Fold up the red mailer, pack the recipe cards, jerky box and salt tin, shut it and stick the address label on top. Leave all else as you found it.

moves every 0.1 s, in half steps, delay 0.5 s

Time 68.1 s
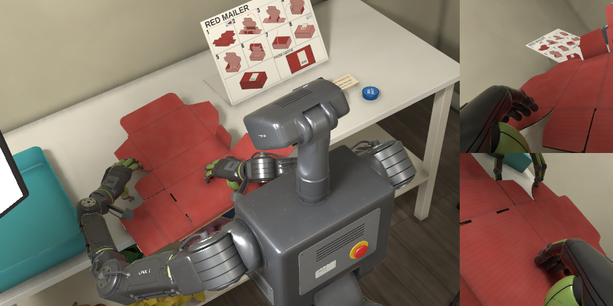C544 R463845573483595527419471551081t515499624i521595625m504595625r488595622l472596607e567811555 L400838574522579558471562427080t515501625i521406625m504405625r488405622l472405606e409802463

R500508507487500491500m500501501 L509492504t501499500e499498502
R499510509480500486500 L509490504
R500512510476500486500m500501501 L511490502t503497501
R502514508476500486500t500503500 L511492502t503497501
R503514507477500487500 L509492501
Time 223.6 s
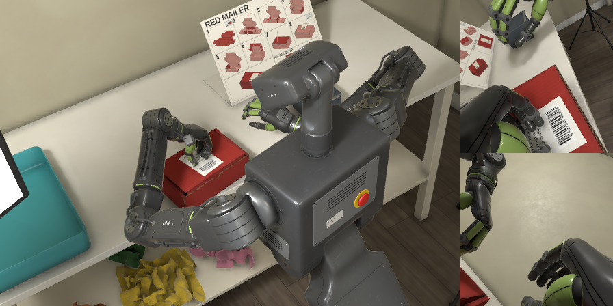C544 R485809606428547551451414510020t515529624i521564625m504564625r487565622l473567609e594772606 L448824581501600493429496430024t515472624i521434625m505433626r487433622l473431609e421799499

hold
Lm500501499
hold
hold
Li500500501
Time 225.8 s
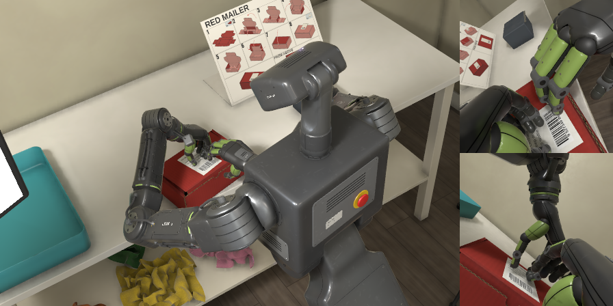C544 R462822570454578542442437552050t515514624i521579625m504579625r488579622l473582609e543799599 L448824581501600494429496430023t515472624i521434625m504434626r487433622l473431609e421799500

hold
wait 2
R502498501
hold
R503498499
hold
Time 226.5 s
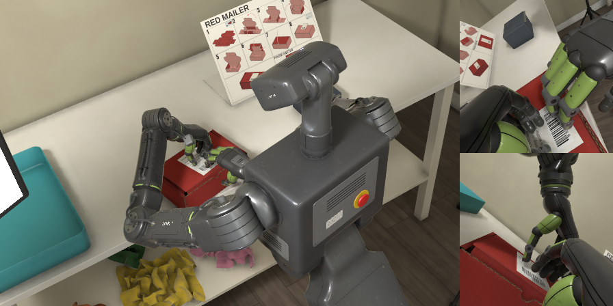C544 R460825569454579541442438553050t515514624i521579625m504579625r488579622l473582609e542801597 L448824581501600494429496430023t515472624i521434625m504434626r487433622l473431609e421799500

hold
R499508504
R498518511
R498520506e503500499 L501504498
R500516500e498500499 L501508498
R501514498 L501512498
R501516498 L501512498
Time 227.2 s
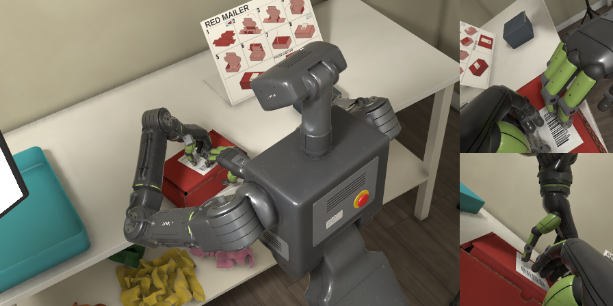C544 R460826569454579541442438553050t515514624i521579625m504579625r488579622l473582609e543801597 L448824581501600494429496430023t515472624i521434625m504434626r487433622l473431609e421799500

R501516498
R501512498 L500502500
R500508500
hold
R501502498
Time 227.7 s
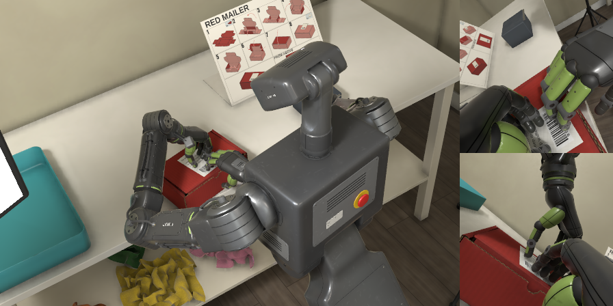C544 R460831570454579541442438553050t515514624i521579625m504580625r488579622l473582609e544802597 L448826581501600494429496430023t515472624i521434625m504434626r487433622l473431609e421800499

L501498498
Rm500498500
R501506498
R501510498
Rm500497501 L498498503
L493496507
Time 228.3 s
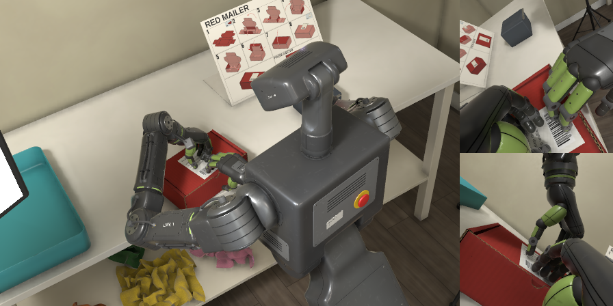C544 R460832570454578542443438553051t515514624i521579625m504580625r488579622l473582609e544803597 L448827581501600494429496430023t515472624i521434625m504434626r487433622l473431609e422800499

L492496509
Rm500495501 L492496509
Ri500498500 L493496507
L491496506
Rm501495500 L491498506
Rm501494500 L492498509
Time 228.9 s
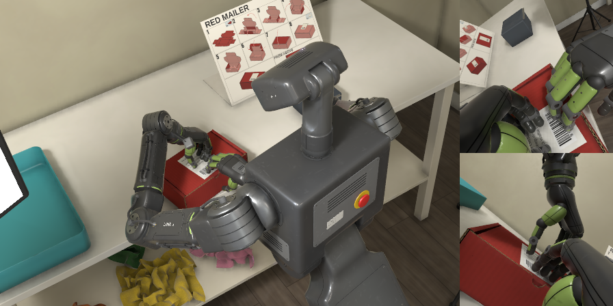C544 R460833570453578542443437553052t515514624i521580625m504581625r488579622l473582609e545804596 L447827582501600494429496430023t515472624i521434625m504434626r487433622l473431609e422799500

L492496509
L493494507
Rm500494500 L495486504
Rm500493500 L499480502
L500484500
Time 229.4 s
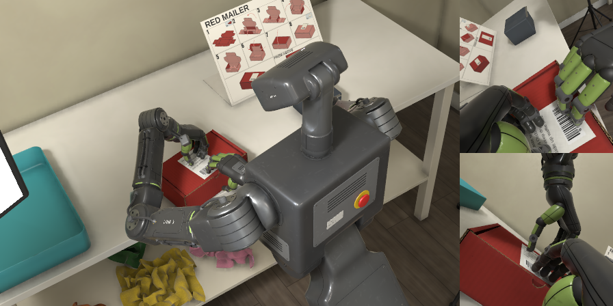C544 R460833570453577542443437553051t515514624i521579625m504581626r488579622l473582609e545804596 L444826584501600494429496430023t515472624i521434625m504434626r487433622l473431609e422798502

Rm501493500
hold
hold
Rm501492499 L500510500
L498522499
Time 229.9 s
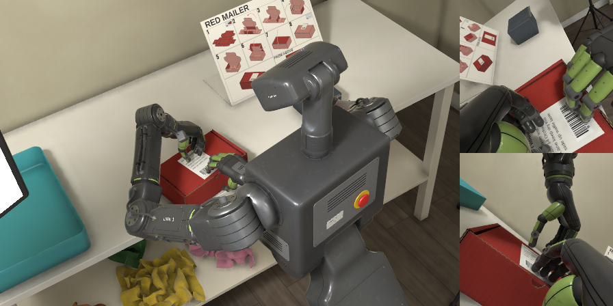C544 R460832570453577542443437553051t515514624i521579625m504581626r488579622l473582609e544804596 L443823586501600494429496430023t515472624i521434625m504434626r487433622l473431609e422796503

L499526497
R501508498 L501522498
R501498498 L501512498
R501484498t500498500i500503499m500495499r500503500l500503500 Lm500498501
R502474497i500503500m500496499e493488507
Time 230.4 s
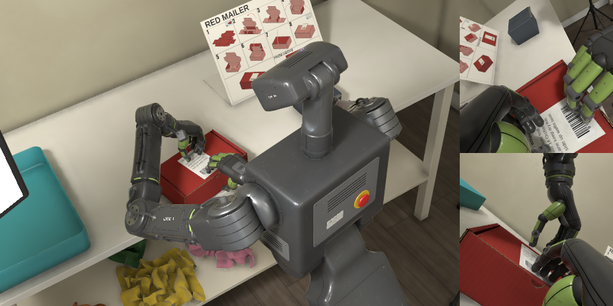C544 R460832570453577542443437553051t515514624i521579625m504580625r488579622l473582609e545803596 L443825586501600494429496430023t515472624i521434625m504434626r487433622l473431609e422797503

R503470495m499503500e491488506 Li500500501m500497502
R503480495m499506500 Lm500496502
Rm500506501
Lm500496502
Lm500495502
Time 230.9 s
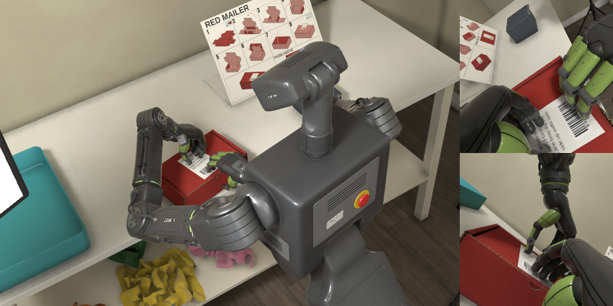C544 R460830570454579542442438553050t515513624i521581625m505575625r488582622l473584609e544802597 L443828586501600495429497430022t515472624i521434625m504436624r487433622l473431609e422798503

R502498497t500497500i500503500m500503500r500503500l500502500
R505496489 L499500497
R507494476t500495500i500504500m500504500r500504500l500504500 L499490497
R507496468t500497500i500503500m500503500r500503500 L501482498m500495502
R506500466t500495500i500504500m500505500r500505500l500504499 L503476495m500499501
R505502467t500497500 L514480483m500502499
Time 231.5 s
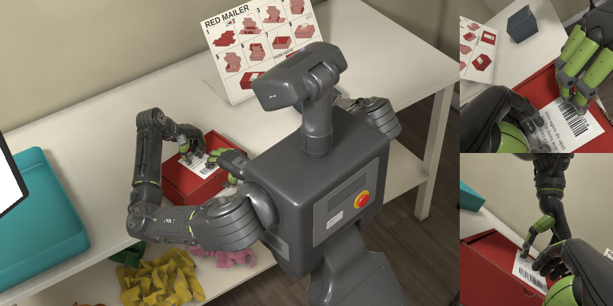C544 R461827570454579541442438553055t515512624i521582625m504582626r488582622l473585609e544802598 L443827586502600495429497430023t515472624i521434626m504435625r487433622l473431609e422798503

R502504472t500495500i500505500m500505500r500505500l500504499 L525488471m500503499
R500502483r500503500e501518484 L529500464
R501502488t500495500i500505500m500504500r500504500l500503499e510520482 L525512466
R505502493m500503500e512518486 L516524480
R505502496500500500500e511514491 L507528493
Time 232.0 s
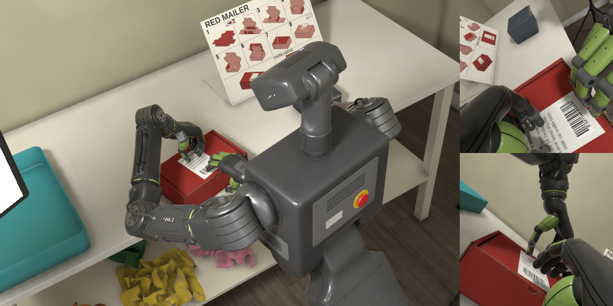C544 R462827563454579541442438553067t515506624i521588625m504588625r488589622l473590609e540805593 L443824585501600494429496430025t515472624i521434626m504430627r487433622l473431609e421797502

L501520498
R501500498l500501500 L498506499
L498496499
L498484499
L499472497
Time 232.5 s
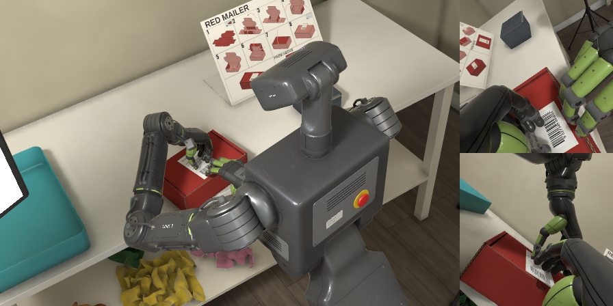C544 R463829559454579541442438553079t515500624i521594626m504594625r488594622l472595607e542810590 L449827578501600494429496430024t515472624i521434626m504433626r487433622l473431609e421801497

L501468498
L501478498
hold
L503496499
hold
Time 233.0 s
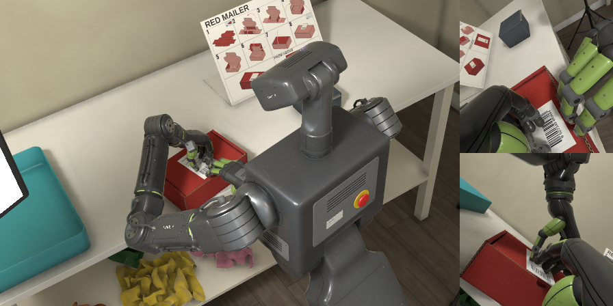C544 R463829560454579541442438553080t515499624i521594626m504594625r488594622l473594607e542810589 L449826579501600494429496430023t515472624i521434626m504433626r487433622l473431609e421800497

hold
hold
L488472492500496500500t500508500i500492500m500492500r500492500l500492500
R499498502 L471448483502492501500
R486498517 L448450467502482501500t500507500
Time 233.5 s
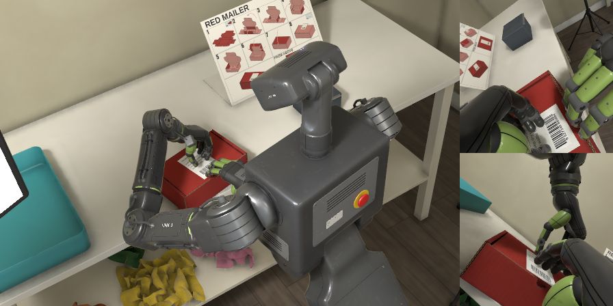C544 R463829559454579541442438553080t515499624i521594626m504594625r488594622l473594607e542810589 L449822579501600494429496430023t515472624i521434626m504433626r487433622l473431609e421799498

R470498533 L429464452502472501500
R462498542 L422470444504468501500
R461498543e495478518 L422472444504468501500
R467498541 L422472444502468501500
R473498532 L423472445502468501500
R478498529 L424472448503468502500
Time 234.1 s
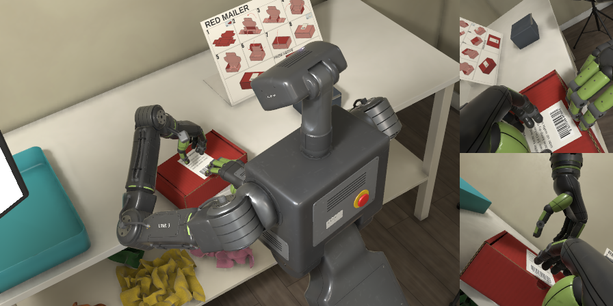C544 R460829562454579541442438553080t515499624i521594626m504594625r488594622l473594607e542809591 L441814573501600495436496423039t515480624i521426626m504426626r487425622l473423609e415796491

R478498526 L428474449503470502500
R476498528 L440478457502476501500
R479498527e492486509 L455482470500482500500
R489498517 L477490484499488502500
R498498506t499501500
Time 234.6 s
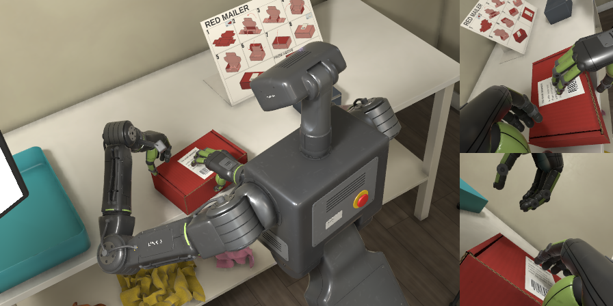C544 R450829572455579541442439553080t515499624i521594626m504594625r488594622l473594607e541805594 L419807558501600499463499407040t515481624i521426626m504425626r487425622l473423609e408793471

L503496499
hold
L503498499
hold
Rt500501501
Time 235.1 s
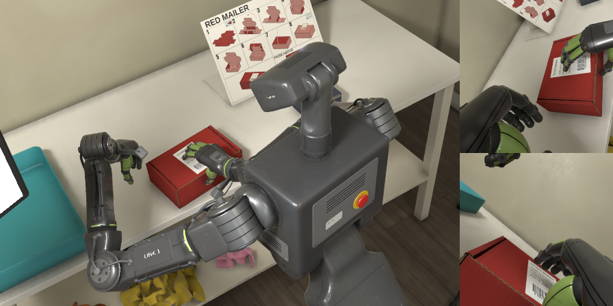C544 R445829578455579541442439553080t515499624i521594626m504594625r488594622l473594607e540803595 L406803550500600500480500402040t515481624i521426626m504425626r487425622l473423609e407791463

L504498501
hold
Rt500502500
hold
hold
R518476491
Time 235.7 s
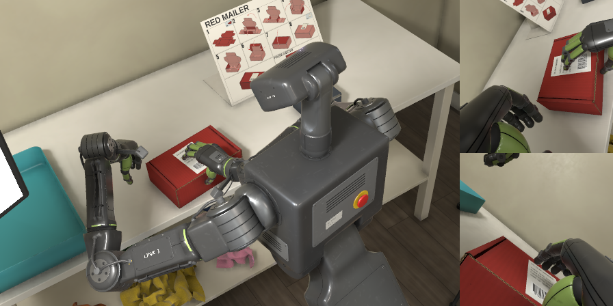C544 R445829578454579541442438553080t515499625i521594626m504594625r488594622l473594607e540803595 L407803550500600500480500402040t515481624i521426626m504425626r487425622l473423609e407791463

R535454485
R540438501t500500499
R541430528t500499500e532462534 L503498499
R544438549499494497500e556446545
R548452564498488496500t500499500e584438547
R553468572496482495500
R555478576496480492500
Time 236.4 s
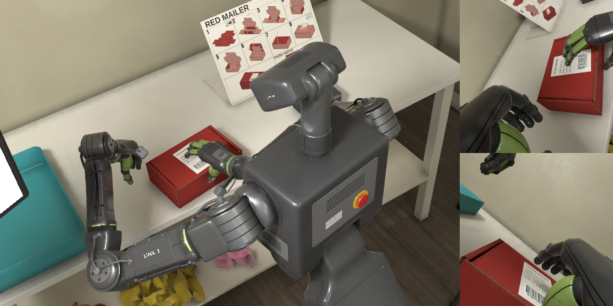C544 R450823576454579541442438553078t515500625i521594626m504594625r488594622l473594607e542801598 L407803550500600500480500402040t515481624i521426626m504425626r487425622l473423609e407791463

R556484577494478491500
R556486574493476493500
R555486576495478494500e608430491
R551486571496478495500e592434485
R543488558496482495500
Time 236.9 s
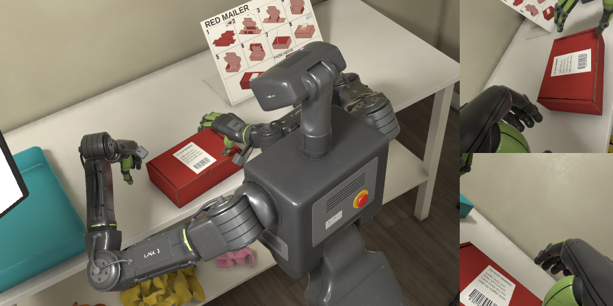C544 R462810592454581535435442548080t515499624i521594626m504594625r488594622l473594607e567785609 L407803550500600500480500402040t515481624i521426626m504425626r487425622l473423609e407791463

R531490543496486495500
R518494524
L501498498
hold
hold
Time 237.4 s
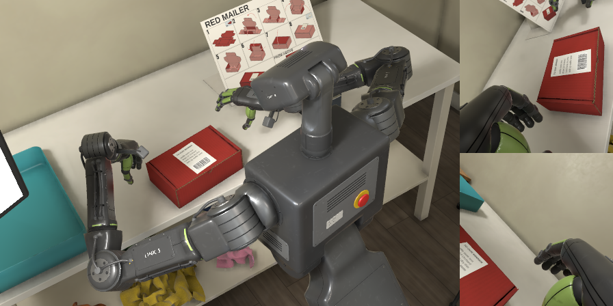C544 R475807612454586522422449536080t515499624i521594626m504594625r488594622l473594607e593768607 L407803550500600500480500402040t515481624i521426626m504425626r487425622l473423609e407791463

hold
hold
R499498497
hold
hold
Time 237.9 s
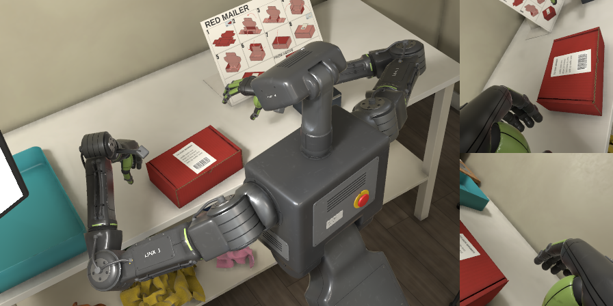C544 R479806617454587519420450533080t515499624i521594626m504594625r488594622l473594607e596766606 L407803550500600500480500402040t515481624i521426626m504425626r487425622l473423609e407791463

hold
hold
hold
hold
hold
hold
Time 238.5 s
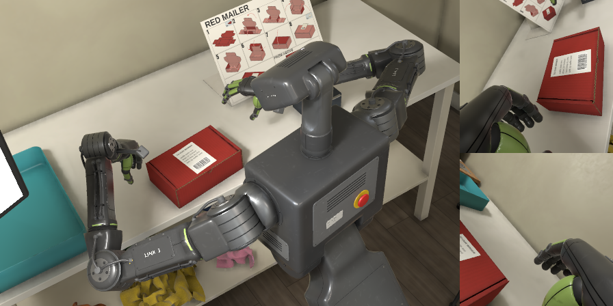C544 R478806616454587519420450533080t515499624i521594626m504594625r488594622l473594607e596766606 L407803550500600500480500402040t515481624i521426626m504425626r487425622l473423609e407791463

hold
hold
hold
hold
hold
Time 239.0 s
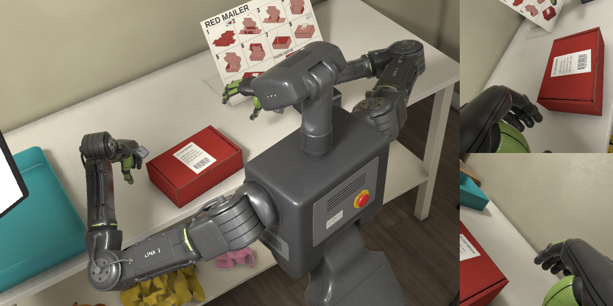C544 R478806616454587519420450533080t515499624i521594626m504594625r488594622l473594607e596766606 L407803550500600500480500402040t515481624i521426626m504425626r487425622l473423609e407791463

done
